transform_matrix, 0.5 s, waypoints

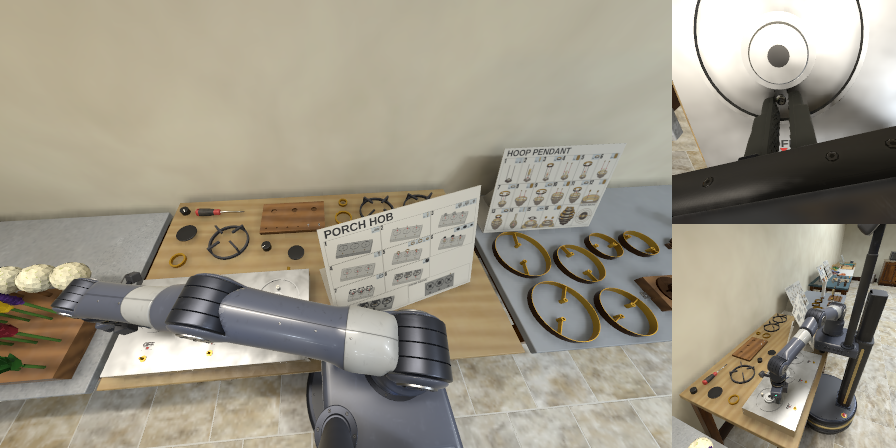R 213 666 79, 0 0 -100, 25 -97 0, 12. Base. Camera 13 150 778, 59 -5 -81, -9 -100 0
matrix: 0.969 0.246 0.002 0.213 0.246 -0.969 -0.003 0.666 0.001 0.003 -1.000 0.079; gripper: 0.012
base: 0.000 0.000 0.000

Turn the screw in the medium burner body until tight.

matrix: 0.942 0.335 0.000 0.213 0.335 -0.942 -0.001 0.666 -0.001 0.001 -1.000 0.079; gripper: 0.008
